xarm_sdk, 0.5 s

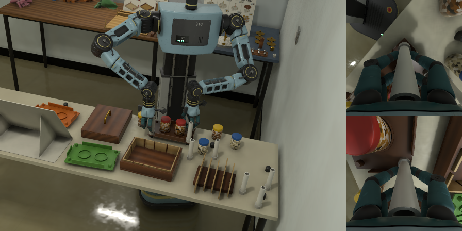R 366 -218 60, 1 2 -100, 95 -32 0, 16, tips 19 -16 130, 19 16 130, -19 7 127, -19 -6 127. L 352 3 60, 0 0 -100, 90 45 0, 16, tips 18 17 130, 19 -16 130, -19 -7 127, -19 6 127. Base. Camera 1971 -402 1247, -81 16 -56, 13 99 9
right.set_servo_cartesian([366.4, -217.7, 59.5, 179.9, -1.2, 71.6])
right.set_gripper_position(121)
right.move_thumb(18.6, -15.6, 130.0)
right.move_index(18.6, 16.5, 130.0)
right.move_middle(-18.6, 6.8, 127.4)
right.move_ring(-18.6, -6.3, 127.4)
left.set_servo_cartesian([352.3, 2.6, 59.8, 179.8, -0.1, 116.4])
left.set_gripper_position(125)
left.move_thumb(18.0, 16.5, 130.4)
left.move_index(18.6, -16.1, 130.4)
left.move_middle(-18.6, -6.9, 127.2)
left.move_ring(-18.6, 6.2, 127.2)
base.move(0.0, 0.0, 0.0)

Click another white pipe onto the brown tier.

right.set_servo_cartesian([365.8, -217.6, 60.4, 179.9, -1.3, 71.7])
right.set_gripper_position(8)
right.move_thumb(18.6, -6.8, 127.2)
right.move_index(18.6, 2.4, 125.1)
right.move_middle(-18.6, 1.9, 125.3)
right.move_ring(-18.6, -2.8, 125.4)
left.set_servo_cartesian([351.4, 2.4, 60.4, 179.8, 0.0, 116.4])
left.set_gripper_position(13)
left.move_thumb(19.0, 8.0, 127.9)
left.move_index(18.6, -0.9, 125.2)
left.move_middle(-18.6, -4.7, 126.4)
left.move_ring(-18.6, 3.9, 126.4)
